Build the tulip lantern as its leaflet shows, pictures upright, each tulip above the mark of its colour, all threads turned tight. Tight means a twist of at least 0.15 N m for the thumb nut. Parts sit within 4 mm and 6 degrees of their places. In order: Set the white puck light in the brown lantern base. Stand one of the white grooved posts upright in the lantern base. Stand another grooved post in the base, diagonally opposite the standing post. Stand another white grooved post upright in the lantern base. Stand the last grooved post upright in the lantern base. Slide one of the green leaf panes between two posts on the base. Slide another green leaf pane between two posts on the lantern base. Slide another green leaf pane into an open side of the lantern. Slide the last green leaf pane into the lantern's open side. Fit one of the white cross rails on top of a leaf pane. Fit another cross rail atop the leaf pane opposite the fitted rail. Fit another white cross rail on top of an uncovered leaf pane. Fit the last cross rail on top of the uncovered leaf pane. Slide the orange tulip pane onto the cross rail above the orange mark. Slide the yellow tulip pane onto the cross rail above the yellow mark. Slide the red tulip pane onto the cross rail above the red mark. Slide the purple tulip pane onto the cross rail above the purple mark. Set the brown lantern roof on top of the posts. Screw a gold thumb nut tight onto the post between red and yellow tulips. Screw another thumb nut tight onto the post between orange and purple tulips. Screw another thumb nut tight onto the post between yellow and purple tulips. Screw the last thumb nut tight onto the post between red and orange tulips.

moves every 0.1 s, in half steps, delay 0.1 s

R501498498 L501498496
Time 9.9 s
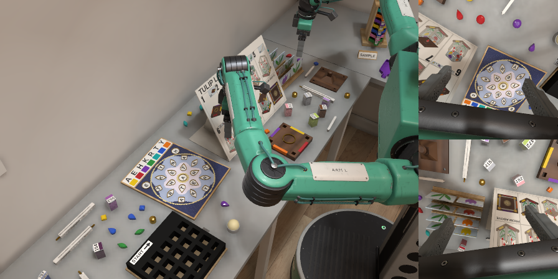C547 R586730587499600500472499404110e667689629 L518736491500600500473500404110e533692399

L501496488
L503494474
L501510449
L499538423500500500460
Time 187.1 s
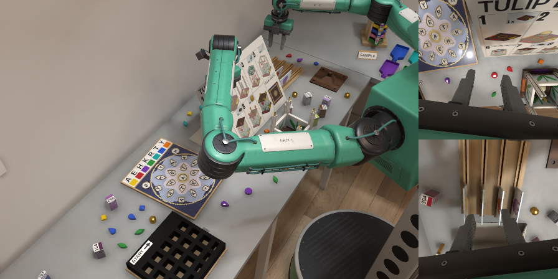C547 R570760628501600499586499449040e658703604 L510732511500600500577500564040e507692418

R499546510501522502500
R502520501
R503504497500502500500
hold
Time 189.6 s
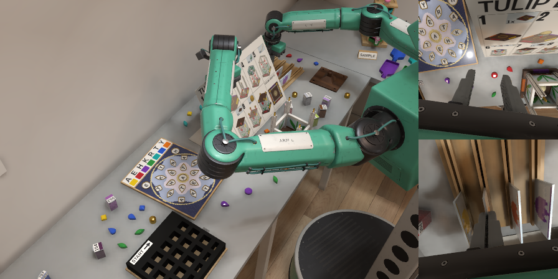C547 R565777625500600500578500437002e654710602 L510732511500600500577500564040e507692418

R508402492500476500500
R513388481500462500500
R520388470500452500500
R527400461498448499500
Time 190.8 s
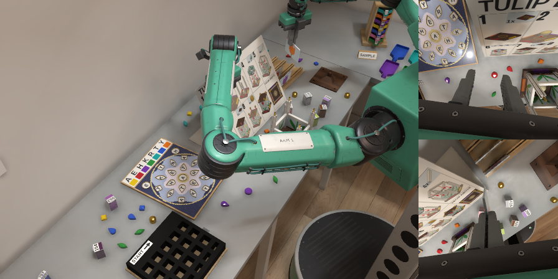C547 R578726585500600501586500551002e668683605 L510732511500600500577500564040e507692418

R511482373498444499500
R503490371498456499500
R495498370498468499500
R486506372498484499500
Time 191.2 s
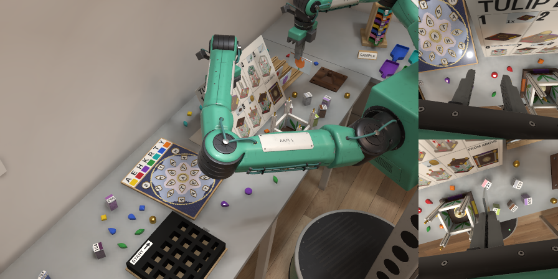C547 R578724557500600501564499577002e658680600 L510732511500600500577500564040e507692418

R479514375
R472520379
R466526384
R461536395
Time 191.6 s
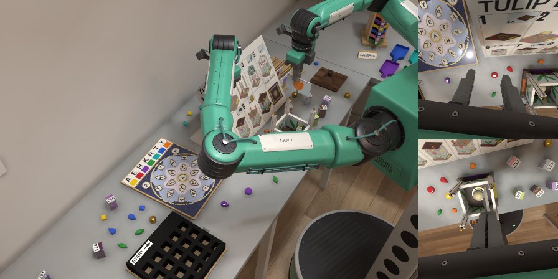C547 R572728533501600500562499578002e646680592 L510732511500600500577500564040e507692418

R461540411
R470536440
R484526467 L504496501
R497514487
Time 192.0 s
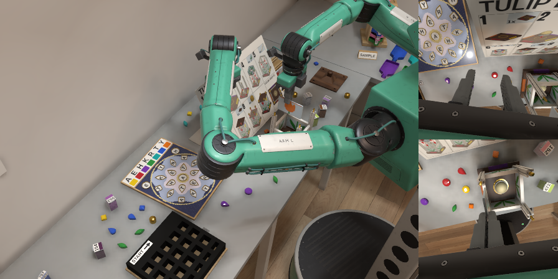C547 R564737516501600500562500578002e631683579 L510732511500600500577500564040e507692419

hold
hold
R502498501
hold
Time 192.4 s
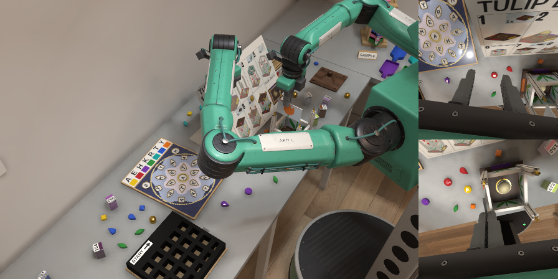C547 R564737516500600500562500578002e631683579 L510732511500600500577500564040e507692419

R502500499
R504504499499498502500
R504508501
R504508501
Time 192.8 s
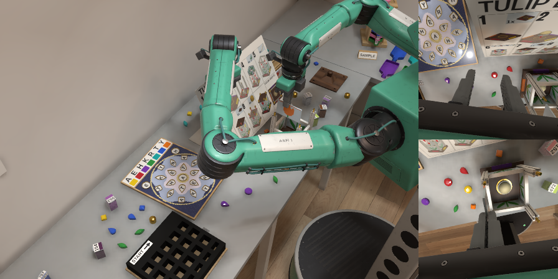C547 R564739516500600500562501579002e631684579 L510732511500600500577500564040e507692419

R502508499
R502510499
R502510499
R504510501
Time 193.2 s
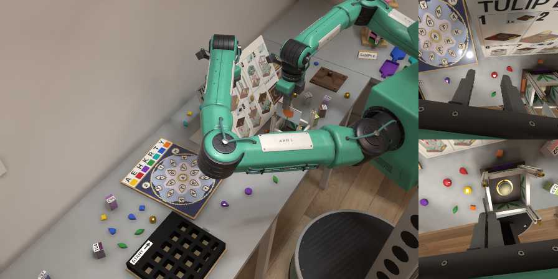C547 R564741516500600499562501579002e631685579 L510732511500600500577500564040e507692419

R504510501
R504508499
R502508499
R502508499
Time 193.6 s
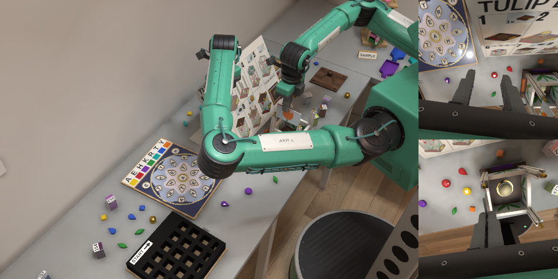C547 R564743516500600500562501579002e631686580 L510732511500600500577500564040e507692419

hold
hold
hold
R502512501
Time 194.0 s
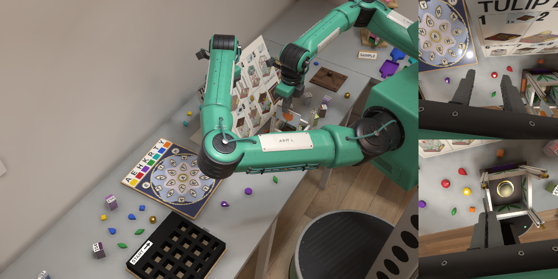C547 R564744516500600500562501579002e630687580 L510732511500600500577500564040e507692419

R502526501
R502542499
R502552499
R504546499
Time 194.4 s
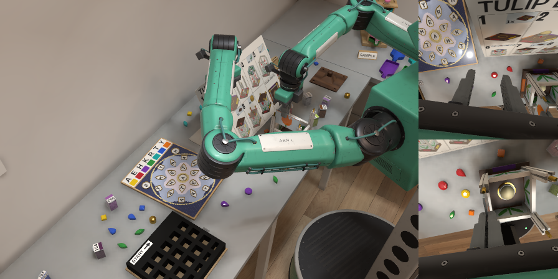C547 R564753516500600500562500579002e630691580 L510732511500600500577500564040e507692419

R504530499501500502500
R504516499
R502508499500500500517
hold
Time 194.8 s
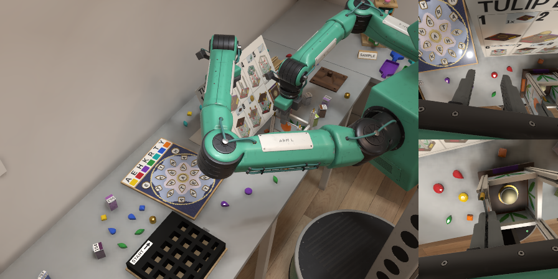C547 R564758516499600500562500579002e629694580 L510732511500600500577500564040e507692419

hold
hold
hold
hold
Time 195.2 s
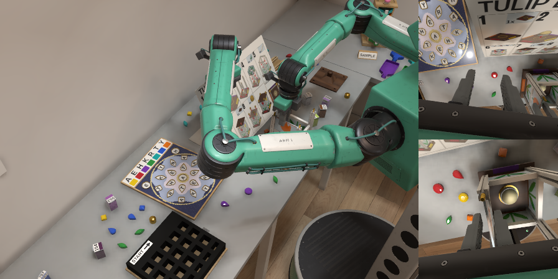C547 R564758516499600500562500579019e629694580 L510732511500600500577500564040e507692419

hold
hold
R504480501
R505458505500502500500
R514438524500508500500
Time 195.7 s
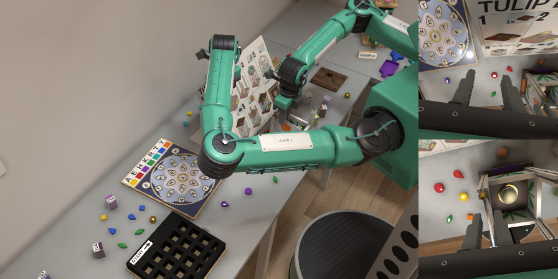C547 R564754516499600500562500578019e630692580 L510732511500600500577500564040e507692419

R526428550500516500500
R538438584500526500500
R543456613500532500500
R539470626500538500500
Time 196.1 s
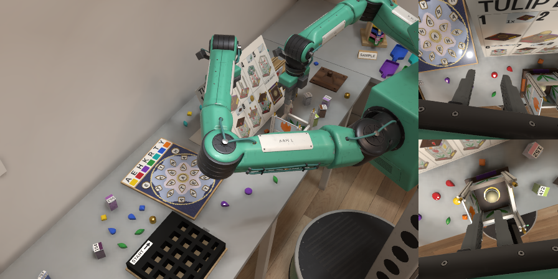C547 R571741533499600500575501566019e643685591 L510732511500600500577500564040e507692419

R533476628501542498500
R526482629501544498500
R517486631502546499500
R511492631502548499500
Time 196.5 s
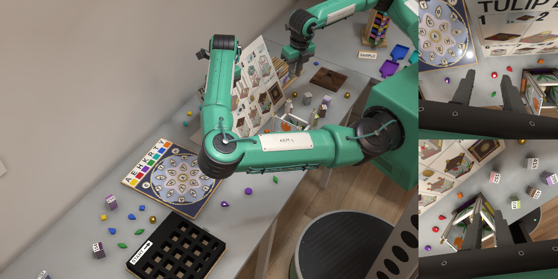C547 R576737562500600500593500538019e660684601 L510732511500600500577500564040e507692418

R504496633500550500521
R496504633500552500500
R490508632502552501500
R483514630502550501500
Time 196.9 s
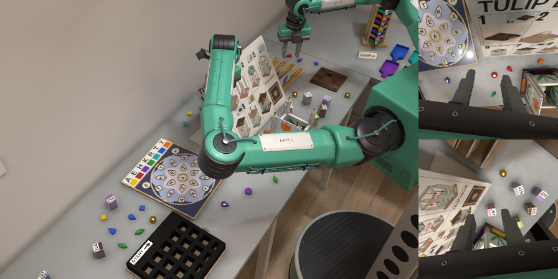C547 R576738591500600499600500499040e667686605 L510732511500600500577500564040e507692418

R477520626502548501500
R471530620502546501500
R466540615502544501500
R460552605504542501500
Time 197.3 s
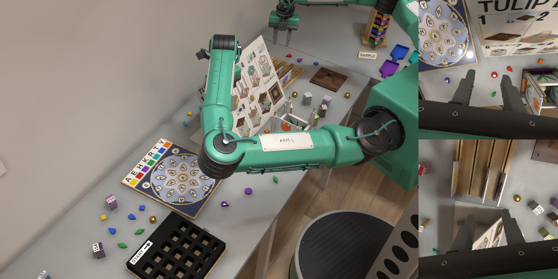C547 R570745619501600499593499464040e661691604 L510732511500600500577500564040e507692418

R456568596504540501500
R461584577501534502500
R469592554501528502500
R482576528504520501500
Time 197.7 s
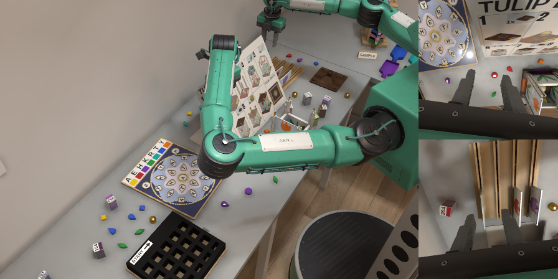C547 R562762637500600499580499441040e646703597 L510732511500600500577500564040e507692418

R492550508504512501500
R498522499
hold
hold
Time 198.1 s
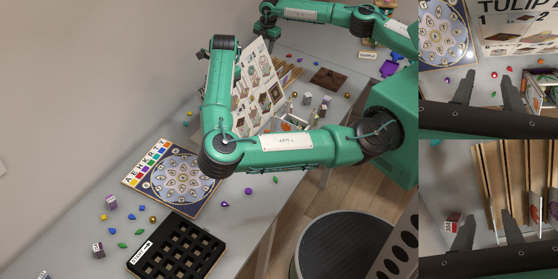C547 R561769638500600500577500436040e643707595 L510732511500600500577500564040e507692418

hold
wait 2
R503498497
R503498495
hold
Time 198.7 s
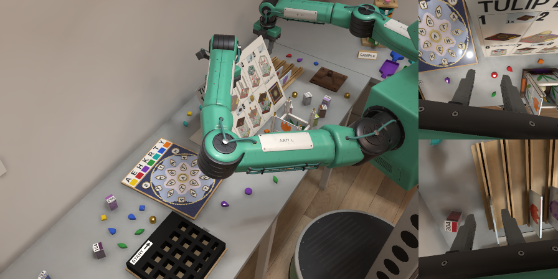C547 R561770638500600500577500436040e643707595 L510732511500600500577500564040e507692418

hold
hold
R494504482500500500479
R486512467
R484530467
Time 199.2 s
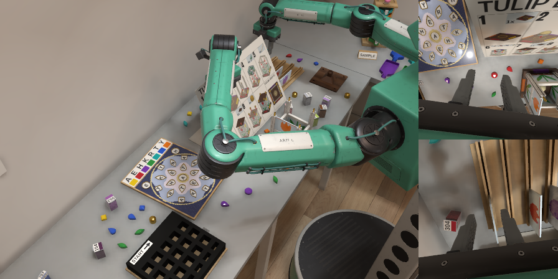C547 R559770635500600500577500437019e642708594 L510732511500600500577500564040e507692418

R490544475
R496542484
R501526496
R504514499
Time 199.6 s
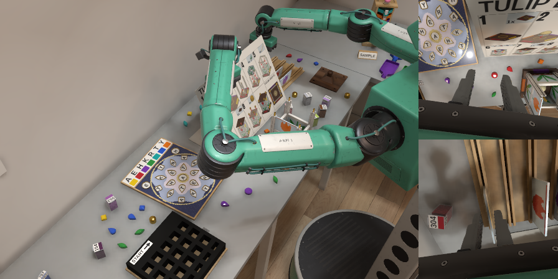C547 R556779631500600500577500437019e640712592 L510732511500600500577500564040e507692418

hold
R504500499
R504498499499498502481
hold
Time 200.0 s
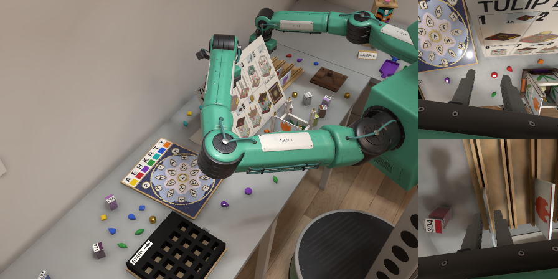C547 R557780631500600500577500437017e641713593 L510732511500600500577500564040e507692418

R504498499500500500500
hold
hold
hold
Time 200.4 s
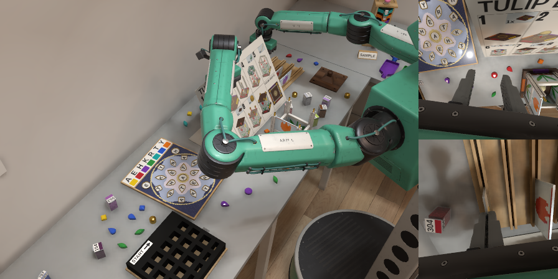C547 R557780631500600500578500437002e641713592 L510732511500600500577500564040e507692418

hold
hold
R504498499
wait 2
R504482499
R506462500500498500500
R509430496500486500500
R515404489500472500500
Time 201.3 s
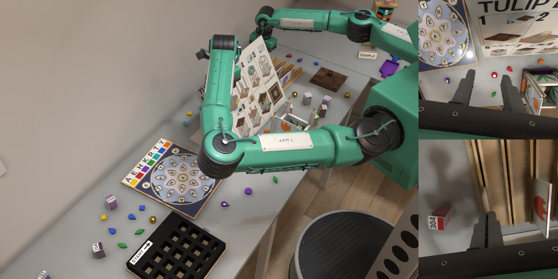C547 R557775631500600500579500438002e642709594 L510732511500600500577500564040e507692418

R527392476500456500500
R541394461498442499500
R551408449498436499500
R553422439498434499500e559452528
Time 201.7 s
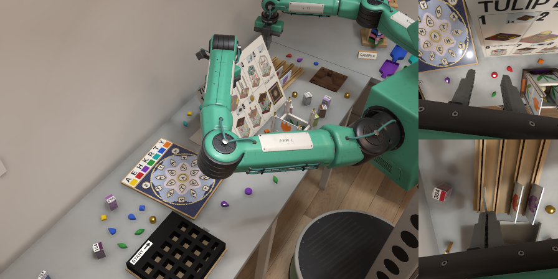C547 R563753625500600501596500471002e655695601 L510732511500600500577500564040e507692418

R553438433498434499500e552458522
R552446429498434499500
R550454420498432499500
R548460413499432498500
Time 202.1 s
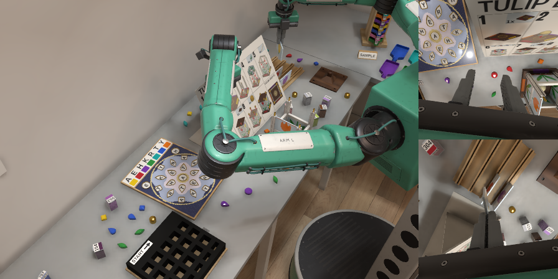C547 R574739610499600501598500520002e668687606 L510732511500600500577500564040e507692418

R546464404499434498500
R542468393498434499500
R537474383496440499500
R528482377496450499500
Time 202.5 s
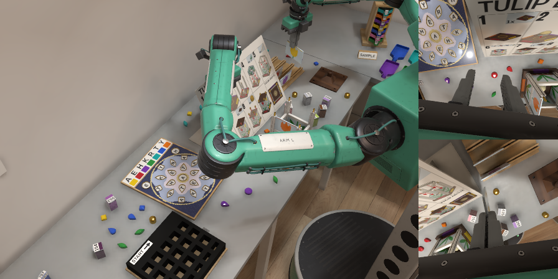C547 R582732589500600501576500565002e673683607 L510732511500600500577500564040e507692418

R518488375498470499500
R511494373500488500500
R502500372
R494508374498500499500e437484465
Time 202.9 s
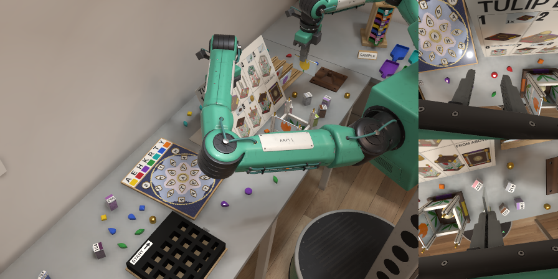C547 R585730562500600501562499578002e665680603 L510732511500600500577500564040e507692418

R485520384
R481526400
R485526432
R491522463
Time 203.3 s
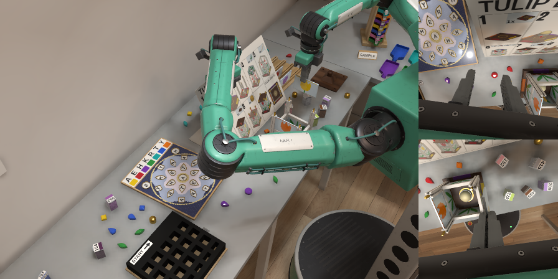C547 R581734538500600500562500578002e652679595 L510732511500600500577500564040e507692419

R498512485
R503504497
hold
hold
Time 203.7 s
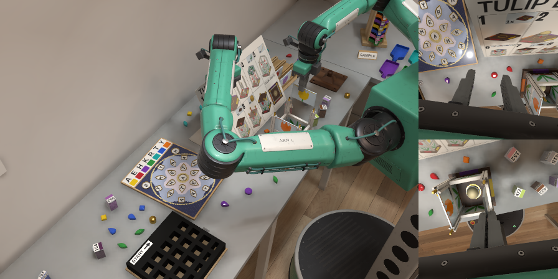C547 R580737535500600500562500578002e650680595 L510732511500600500577500564040e507692419

hold
hold
R502498501
hold
hold
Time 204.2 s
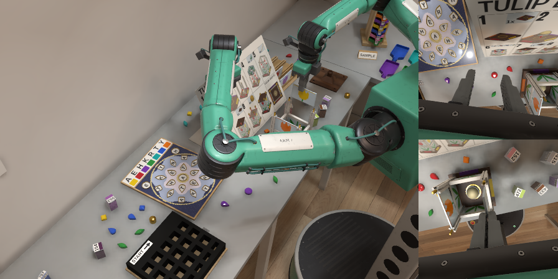C547 R580737535500600500562500578002e650680594 L510732511500600500577500564040e507692418

hold
R502500499
R502502499499498502500
R502506499
R504508499
R502510499
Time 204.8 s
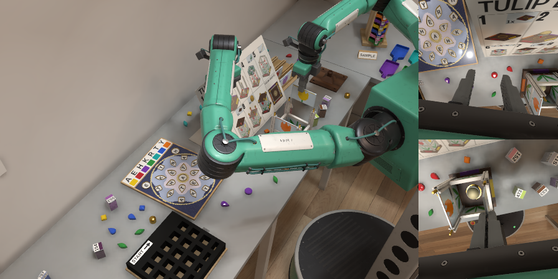C547 R579738535499600500562501579002e650681595 L510732511500600500577500564040e507692418

R502510501
R502510501
R504508501
R504508499
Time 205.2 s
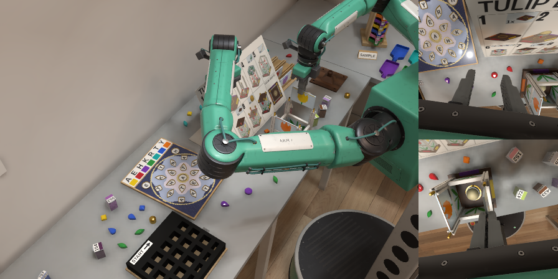C547 R579741535499600500562501579002e650682595 L510732511500600500577500564040e507692418

R502508499
R502510499
R502510499
R504508499
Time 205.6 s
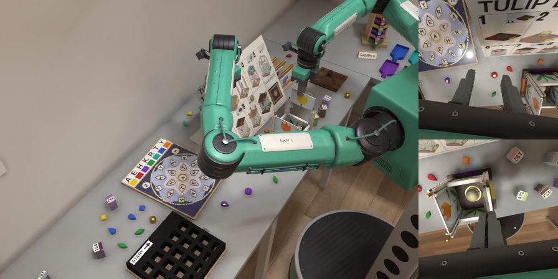C547 R579743535499600500562501579002e649683595 L510732511500600500577500564040e507692418

hold
hold
hold
R502510501
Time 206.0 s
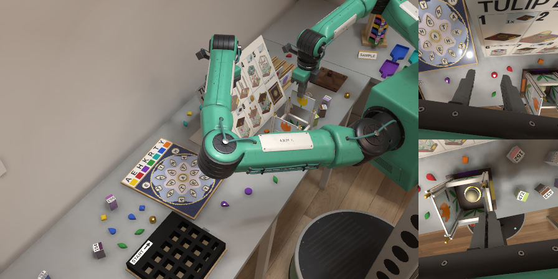C547 R580744535499600500562501579002e649684595 L510732511500600500577500564040e507692418

R502524501
R502542499
R502552499
R502546499
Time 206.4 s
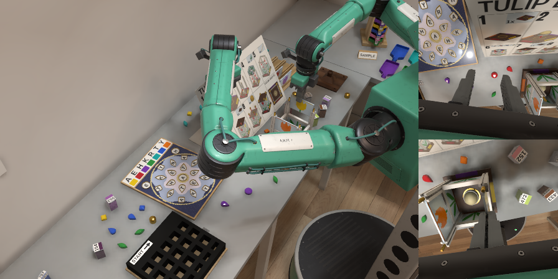C547 R579753535499600500562501579002e648688596 L510732511500600500577500564040e507692418

R502530499
R504516499
R504508499500500500517
hold
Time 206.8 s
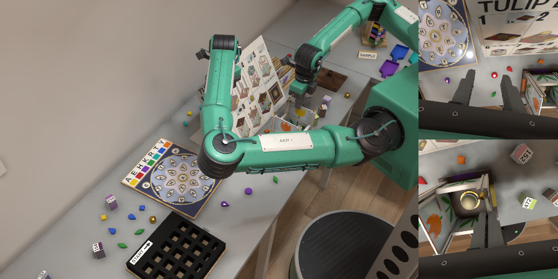C547 R580758535499600500562501579016e648691596 L510732511500600500577500564040e507692418

hold
hold
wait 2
R502482501
R501464502500502500500
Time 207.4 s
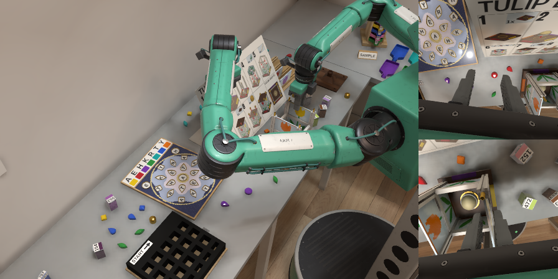C547 R579758535500600500562500579019e648690596 L510732511500600500577500564040e507692418

R502448517500508500500
R502440538502516501500
R503456569502530501500
R501482598500542500500
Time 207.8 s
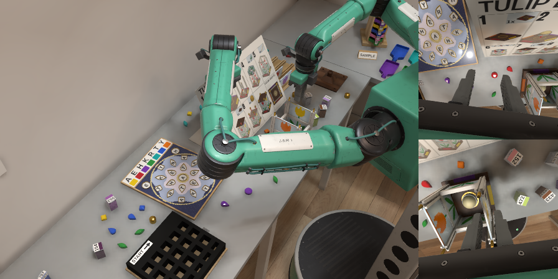C547 R579746541499600501569500573019e653685598 L510732511500600500577500564040e507692419

R501502614500552500500
R500512620500560500500
R501516616500564500500
R501520614500564500521
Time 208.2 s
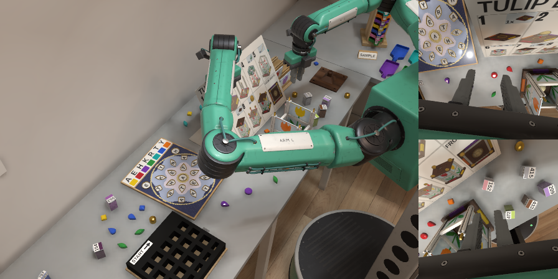C547 R579748566500600500592500539019e664687604 L510732511500600500577500564040e507692418

R500524612502564501500
R500526610502566499500
R500528610502564499500
R501530608502562501500
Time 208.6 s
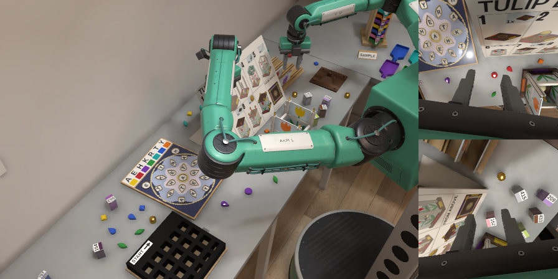C547 R579753591501600500599499490040e669690607 L510732511500600500577500564040e507692418

R501532599501554502500
R502534587500546500500
R501540583500542500500
R500546579502538501500
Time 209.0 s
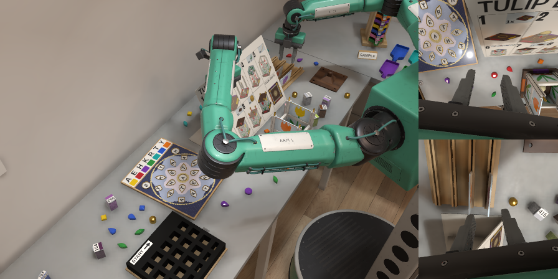C547 R579760610501600499590499455040e671694608 L510732511500600500577500564040e507692418

R500542556502528501500
R501530529502516501500
R501514511501508502500
hold
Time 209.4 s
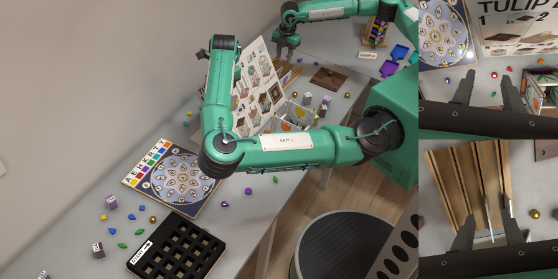C547 R579769623501600500577499436040e669700609 L510732511500600500577500564040e507692418

hold
hold
R489504485500498500479
R476512473
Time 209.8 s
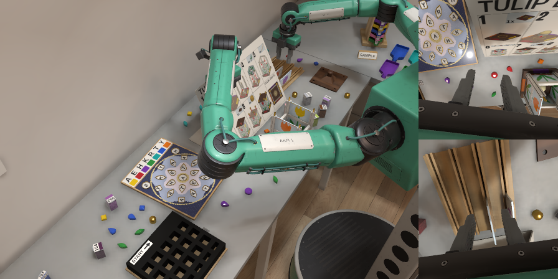C547 R579770623500600500577500436036e668701608 L510732511500600500577500564040e507692418

R476528473500498500500e466512487
R483542479
R492538490
R501526496
